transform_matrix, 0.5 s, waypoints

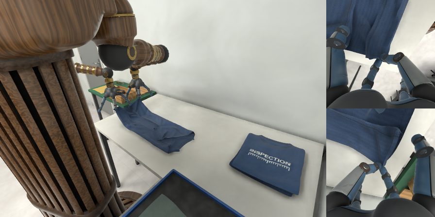R 758 84 125, 0 -1 -100, 78 62 -1, 0, tips 0 -10 180, 116 0 177, 0 8 182, -115 0 177. L 546 190 125, -1 -1 -100, -78 -62 1, 0, tips 0 12 178, 116 0 177, -1 -8 180, -127 0 172. Base. Camera -422 -579 694, 83 31 -47, 31 -95 -8
right matrix: -0.624 0.782 -0.004 0.758 0.782 0.624 -0.012 0.084 -0.007 -0.011 -1.000 0.125; gripper: 0.000; thumb: 0.000 -0.010 0.180; index: 0.116 0.000 0.177; middle: 0.000 0.008 0.182; ring: -0.115 0.000 0.177
left matrix: 0.624 -0.782 -0.010 0.546 -0.782 -0.624 -0.008 0.190 0.000 0.013 -1.000 0.125; gripper: 0.000; thumb: 0.000 0.012 0.178; index: 0.116 0.000 0.177; middle: -0.001 -0.008 0.180; ring: -0.127 0.000 0.172
base: 0.000 0.000 0.000

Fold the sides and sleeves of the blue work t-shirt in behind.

right matrix: -0.624 0.781 0.001 0.740 0.781 0.624 -0.006 0.038 -0.005 -0.004 -1.000 0.192; thumb: 0.000 0.016 0.162; middle: 0.000 -0.031 0.153
left matrix: 0.624 -0.782 -0.003 0.524 -0.782 -0.624 -0.005 0.146 0.002 0.006 -1.000 0.192; thumb: 0.000 -0.011 0.163; middle: 0.000 0.026 0.153; ring: -0.129 0.000 0.171
base: 0.000 0.000 0.001
